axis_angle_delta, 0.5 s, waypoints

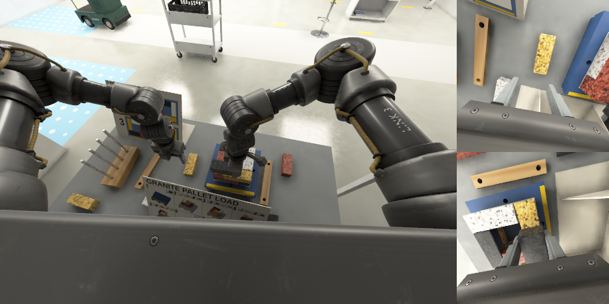R 377 -18 174, 0 -1 -100, -99 16 0, 45. L 421 240 156, 0 1 -100, -16 -99 -1, 58. Base. Camera 119 2 733, 52 2 -86, 4 -100 0

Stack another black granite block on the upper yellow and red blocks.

right position: 0.3 -0.2 -2.5; rotation: 0.98 -0.20 0.00 3.0; gripper: 3.5
left position: 0.0 0.0 0.0; rotation: -0.02 0.01 1.00 0.8
base: 0.0 0.0 0.0
